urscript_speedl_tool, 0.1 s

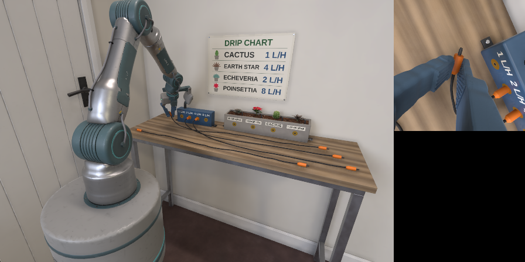R -151 363 1163, -13 89 44, 93 -4 36, 10. Base. Camera 432, 0 37 93, 100 1 0

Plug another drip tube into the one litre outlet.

speedl(in_tool([-0.033, 0.025, -0.024, 0.15, 0.07, 0.66]), a=5)
rq_move(254)
set_base([0.000, 0.000, 0.00])
